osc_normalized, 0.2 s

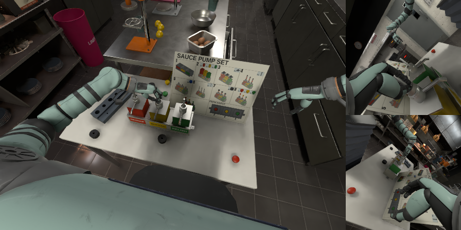R 441 -299 287, 0 0 -100, 26 97 0, 44, tips 12 11 105, 18 67 106, 3 67 106. L 437 181 200, 14 -36 -92, -20 90 -39, 0, tips 13 -35 102, 21 -45 106, 4 -46 105. Base. Head 14 57. Camera 69 16 704, 51 13 -85, 24 -97 0

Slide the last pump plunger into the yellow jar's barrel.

[0.000, 0.000, 0.000, 0.000, 0.000, 0.000, -0.10, 0.000, 0.000, 0.000, 0.000, 0.000, 0.000, 0.000, 0.000, 0.000, 0.002, -0.001, 0.086, 0.000, 0.000, 0.000, 0.90, 0.000, 0.032, 0.003, 0.002, -0.024, -0.003, -0.001, -0.026, -0.002, 0.000, 0.000, 0.000, 0.000, 0.000]
